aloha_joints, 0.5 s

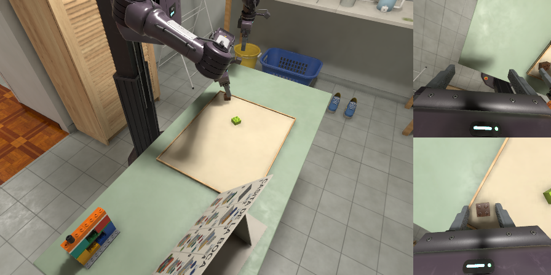R joints 69 15 -104 106 -70 -44 -19, 369 24 57, 33 10 -94, 28 -96 0, 54. L joints -47 130 28 121 -55 9 149, 403 281 177, 0 0 -100, 0 -100 0, 110. Torso joints 798. Base. Camera 478 -962 795, -14 66 -74, 97 22 1
[-0.827, 2.264, 0.491, 2.108, -0.956, 0.165, 2.601, 1.00, 1.208, 0.259, -1.816, 1.859, -1.220, -0.767, -0.335, 0.49, 0.798, 0.000, 0.000, 0.000]

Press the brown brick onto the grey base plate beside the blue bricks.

[-0.827, 2.263, 0.491, 2.108, -0.956, 0.165, 2.601, 1.00, 1.209, 0.265, -1.817, 1.867, -1.219, -0.769, -0.335, 0.49, 0.798, 0.000, 0.000, 0.000]
